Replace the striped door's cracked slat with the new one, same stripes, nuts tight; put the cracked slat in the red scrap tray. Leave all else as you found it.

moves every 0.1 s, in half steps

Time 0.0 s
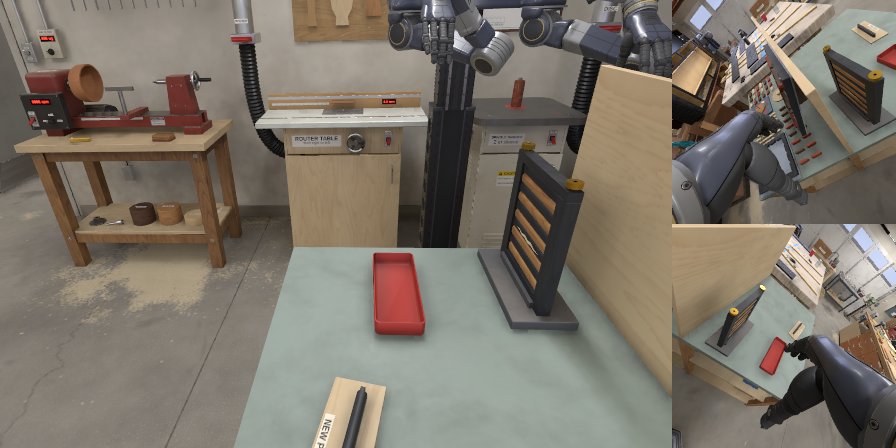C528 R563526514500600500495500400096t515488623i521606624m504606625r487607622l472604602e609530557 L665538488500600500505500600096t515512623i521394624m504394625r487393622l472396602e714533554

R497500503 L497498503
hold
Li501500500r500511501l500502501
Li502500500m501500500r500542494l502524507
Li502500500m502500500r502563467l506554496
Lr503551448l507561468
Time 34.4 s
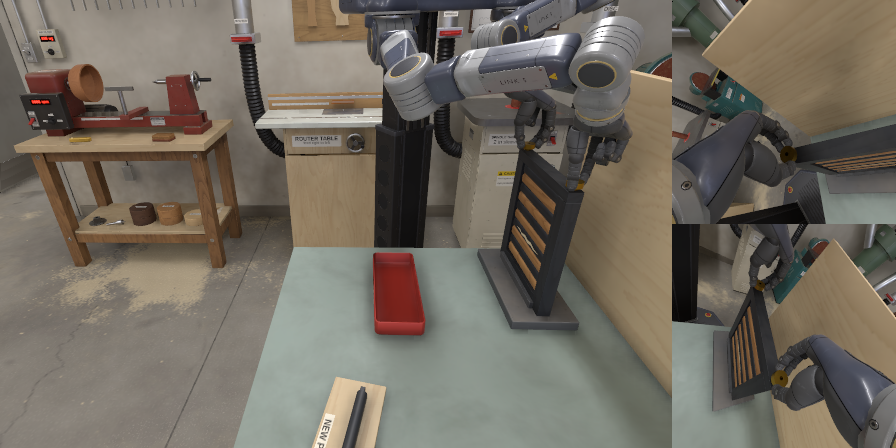C528 R599566409500600500567500574019t514528624i524561626m506563626r490542556l478542551e533531441 L603566464500600500403500476019t514472624i524437625m506438625r490458556l478458551e638490496

R501498504500524500500t500499500i500501500m500501500r500499500 L503500503500526500500t500501500i500499500m500499500r500501500
R501498504500540500500t501498500i499503500m500502500r500499500 L503500503498540501500t499502500i501498500m500498500r500501500e510482510
R500498503499560498500t501498500i499504500m500503500 L503500503498560501500t499502500i500497500m500496500
R501498502499576498500t501497500i500505500m500504500 L501500502500576500500t499503500i500496500m500496500e537496511
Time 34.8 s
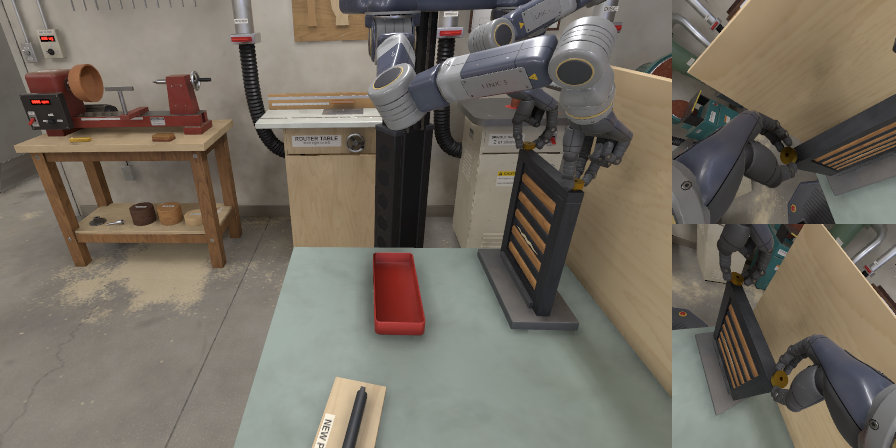C528 R599566410500600500582500557024t514525624i524563626m507565626r490542556l478542551e525536442 L604566464499600500400499499024t515475625i524436625m506437625r490458556l478458551e641487498

R501498502500584500500t500496500i500508500m500507500r500500503l500500503 L500498503500584500500t500503499i500495500m500493500r500500503l500502504
R503498503500586500500t500498500m500505500r500499504l500499503 L500500503500586500500m500495500r500501504l500501503e559502519
R501498504502586499500i500503500m500502500r500499507l501497504 L500498503500584500500t501500500r500501507l501502506e570518520
R501498504502586499500t500501500l501498505 L500500503500584500500l501500503e579530524
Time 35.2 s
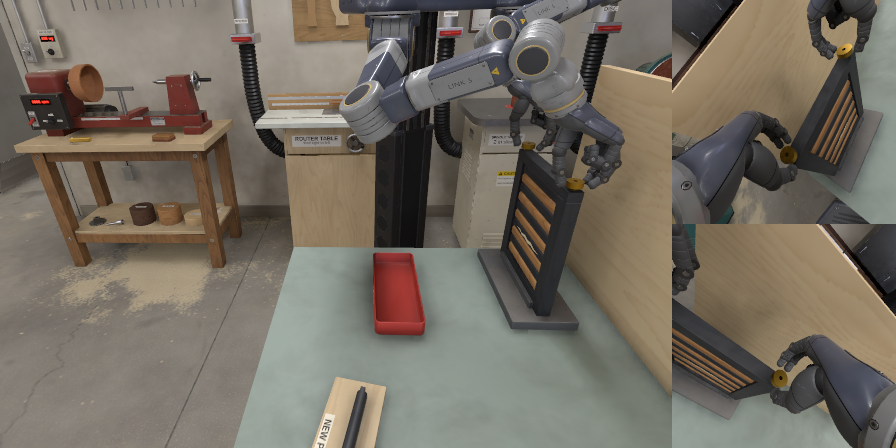C528 R599566409500600500599500490034t515522624i524571626m507571626r490541561l478540554e513543447 L603566464500600501424500565033t514478624i524430625m506430625r490459561l478460554e653488501

R501498502500586500500r500500504l500500503 L500500503500586500500r500501504l500500503
R501498502500586500500r500500502l500500503 L500498503500586500500t500499500r500500502l500500502
R500498503502586499500r500500502e506494495 L500498503500584500500r500500502e574500553
R501498504502586499500 L500498503500584503500
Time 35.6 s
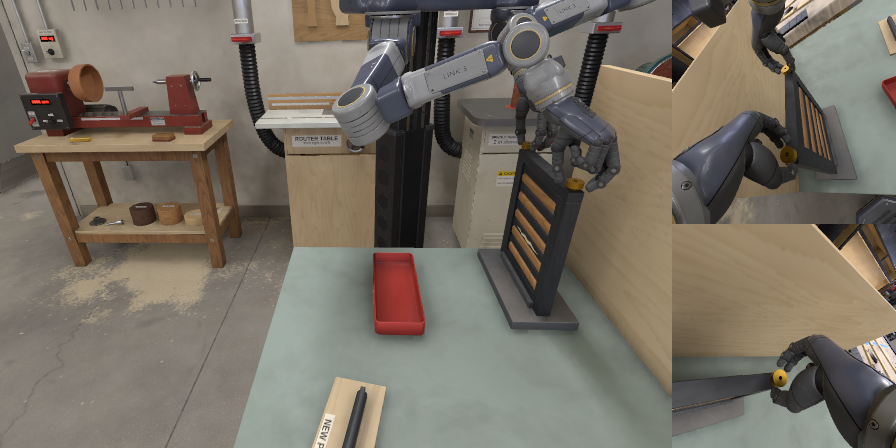C528 R599566409500600500573500432033t515523624i524571626m507571626r490540565l479539559e510544448 L603566464501600501478499598032t515477624i524430625m506430625r490460565l478460558e669491510

R501498502500586500500l500500501 L500498503500586503500l500500501e565508561
R501500502500584500500 L500500503500584500500
R500498503500578500500 L500500503500578500500
R500498503501574502500e564486484 L500500500501572502500l501501501
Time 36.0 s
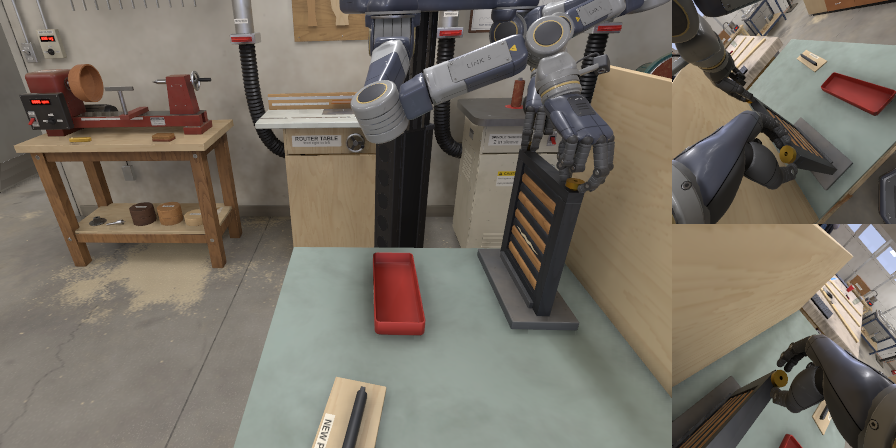C528 R599566409501600500527500404033t515523624i524571626m507571626r490540566l478539559e520543445 L603566464501600501533499594032t515477624i524430625m506430625r490460566l478460559e681494522

R498500501501564502500 L500498500498562501500
R498500501500552500500 L500498503498552501500
R500498503500536500500 L498500504498536501500e511532504
R500498503 L497500503500518500500
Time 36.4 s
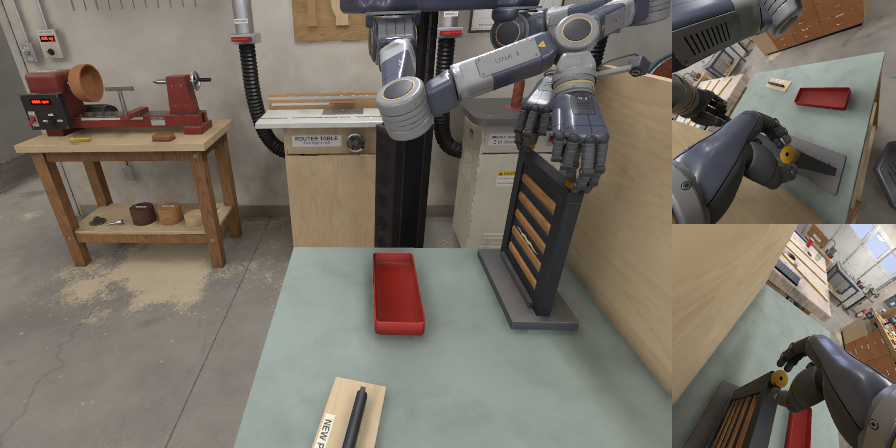C528 R599566409501600500480500402033t515523624i524571626m507571626r490540566l478539559e530541443 L603566464500600500571500570032t515477624i524430625m506430625r490460566l479461560e686501525

hold
R497498503500500500500
hold
hold
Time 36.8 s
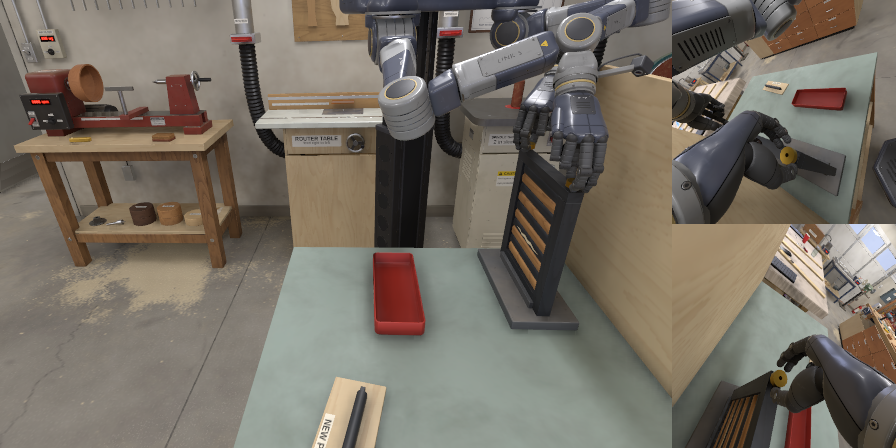C528 R599566409500600500479500402033t515523624i524571626m507571626r490540566l478539559e531541443 L603566464500600500573499569032t515477624i524430625m506430625r490460566l479461560e686501525

hold
R500500503
R498500501
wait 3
Rt500505500i500493500m500494500 Lt500495500i500504500m501505500
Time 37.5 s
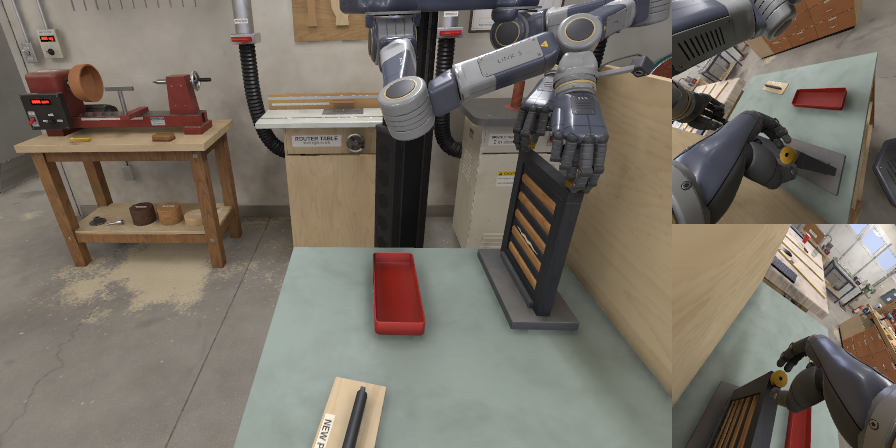C528 R599566409500600500479500402033t515523624i524571626m507571626r490540566l478539559e531541443 L603566464500600501573499569032t515477624i524430625m506430625r490460566l479461560e686501525

hold
R498498501t500505500i500493500m500494500 Lm500505500
Rt500499500i500493500m500494500 Lt500501500i500504500m500505500
R498498501t500499500i500493500m500494500 Lm500505500
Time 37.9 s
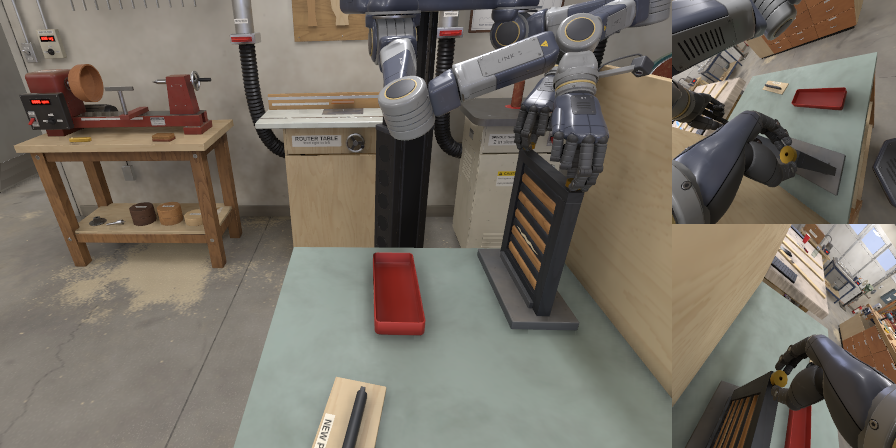C528 R599566409500600500479500402023t515526625i524563626m507564626r490540566l478539559e531541443 L603566464500600500573499569024t515474624i524435625m506435625r490460566l479461560e686501525

Rt501506499i499497499m500497499 Li500504500m500502500
Rt501515496i498495497m499496497r500500498l501500498 L500500503i500504501m500499500
R499498506501498502500t502522494i498494497m499494496r500500497 L501500504497496500500
R500498503498482501500t501517496i499494498m499494497l501501497 L501498504497480500500i499505500
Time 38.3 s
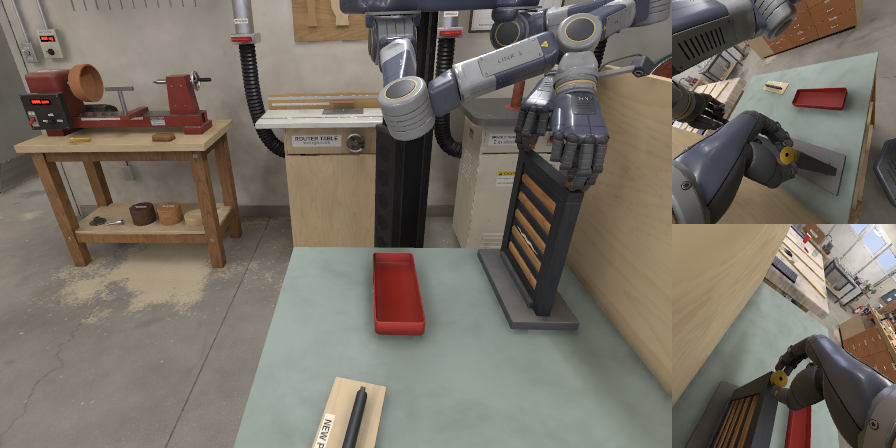C528 R599566409500600500480500402020t515528624i524562626m506563625r490540564l479539558e531541443 L603566464500600500572500569023t515476624i524438626m507436626r490460566l479461560e686501525

R498498501498464501500i499492498m500493497r500500497e466500502 L501498502500464500500t500494499i499503499m500504499l500500499
R498498501500448500500t501516496r500500497l501500498 L500500503502448499500t501488497i498506497m499508497r500500497l500500498e490492488
R498498501500436500500t501518495i498490497m500491497r500500497l500500498 L501502502502436499500t501483495i498509496m499510496l501500497e490526475
R500498500500426500500t500520494m500491496r500500497l500500498 L503500500500426500500t502481495i498510496m499512495r500500497
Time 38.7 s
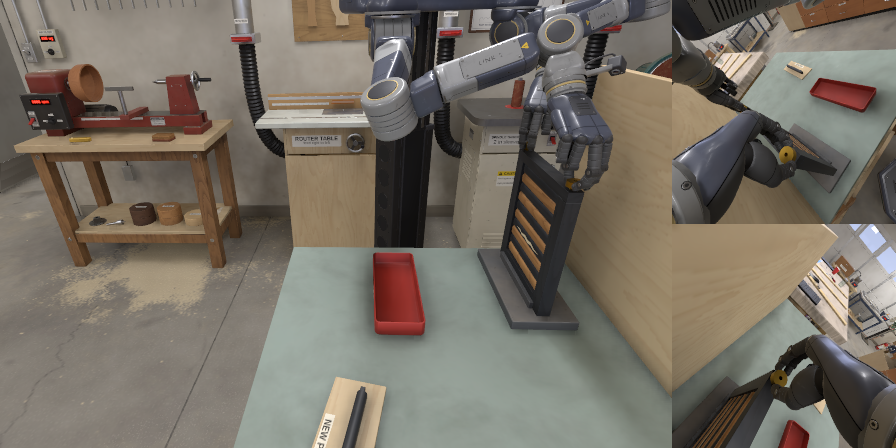C528 R599566409499600500516500401019t516528624i524562626m506563625r490540561l479540555e521541444 L603566464501600501543499591019t515472624i524439625m506437625r490460564l479461558e683499522

R498498501500418500500i498489496m500490496l500500498 L503498500500418500500t501488497i499507497m500508497r500500497l501499497
R498498501499414498500t500521493r500501497l500501498e446508516 L503498500500412500500r500500497
R500498503499414498500l500501498 L504498502499410498500i498507498r500500497l500500498
R500498503499412498500 L503498503499412498500r500500497l500500498e428494440
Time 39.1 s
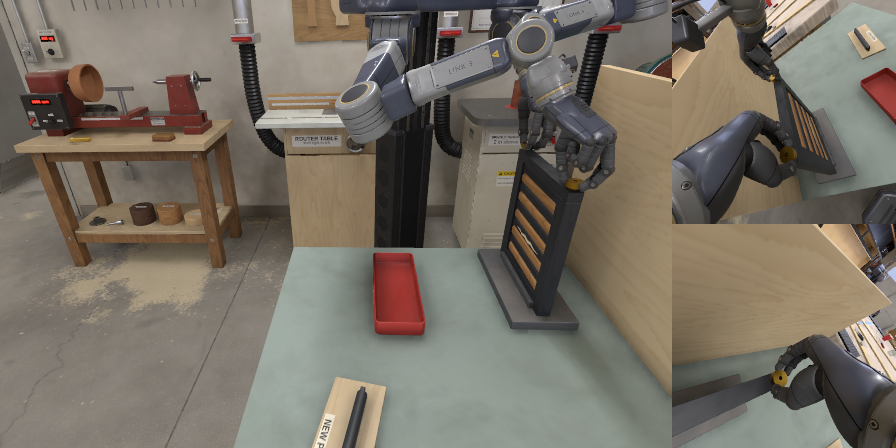C528 R599566409499600500571500430019t516529624i524562626m507563625r490541558l479541553e510543447 L603566464500600501480499598019t516472624i524439625m506437625r490460560l479460555e672498510

R500498503500412500500r499501498l500501499 L503498503500412500500t500488497l500500498e425492445
R500498503500412500500 L505500503500412500500i499507498r500499498l500499498e424492453
R500498503500412500500 L504500505500412500500
R500498503500412500500 L504498505502412499500e431496468
